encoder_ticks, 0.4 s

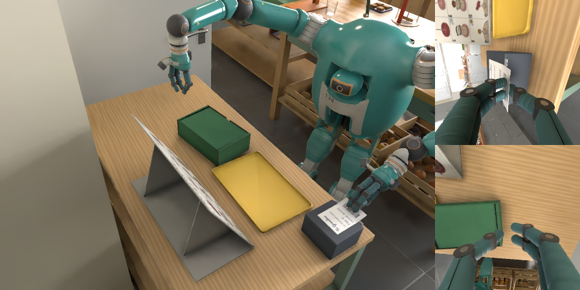R joints 120 62 -111 44 -59 91 -81, 604 -417 182, -2 0 -100, -12 -99 1, 11, tips 0 -15 146, 12 14 147, -12 14 147. L joints 95 88 -97 118 -159 31 -94, 596 278 84, 82 -22 -54, -51 15 -84, 0, tips 0 6 145, 12 -9 146, -12 -8 146. Torso joints 453. Base. Camera 1369 420 888, -57 -49 -65, -66 75 2
3418,2758,782,2552,1378,3087,1125,11,0,-15,146,12,14,147,-12,14,147,3133,3046,941,3393,234,2403,980,0,0,6,145,12,-9,146,-12,-8,146,453,0,0,2048

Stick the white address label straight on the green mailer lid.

3418,2759,782,2552,1378,3088,1125,12,0,-15,146,12,14,147,-12,14,147,3141,3049,938,3395,246,2403,972,0,0,-3,141,12,-2,144,-12,0,144,453,0,0,2048
